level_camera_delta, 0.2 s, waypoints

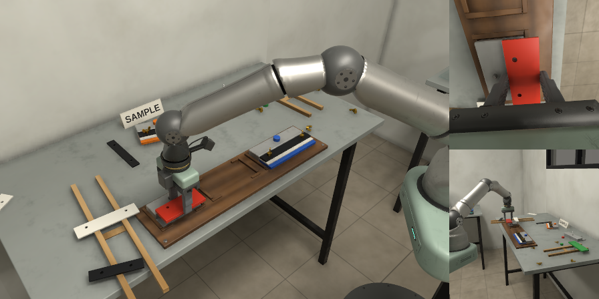R -111 704 703, 0 100 0, 65 0 -76, 49. Camera 768, 0 61 79, 100 0 0

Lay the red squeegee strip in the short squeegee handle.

R500508501500500500490
